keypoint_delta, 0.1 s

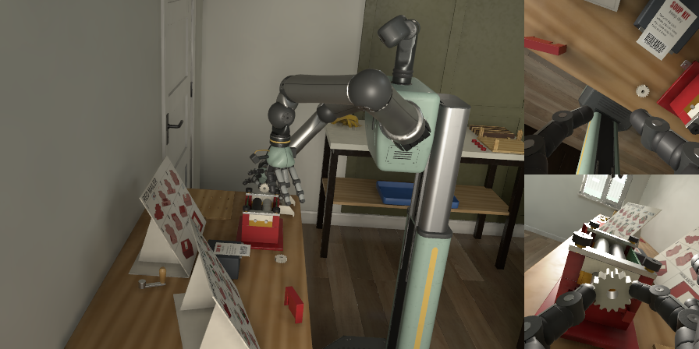R 55 788 1964, -5 -1 -100, -90 -42 5, 28, tips 0 -23 144, 23 78 145, 0 23 146, -23 77 145. L 78 601 1466, 1 100 0, -47 0 88, 34, tips 0 27 145, 23 -103 129, 0 -25 147, -23 -103 129. Base. Camera 909, 2 35 94, 100 -6 0

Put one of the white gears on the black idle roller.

R478522493485495500512507499t500534482i500500500m500449466r500500500 L500500500502500496498500504t500499500i500500500m500500500r500500500 B500500500
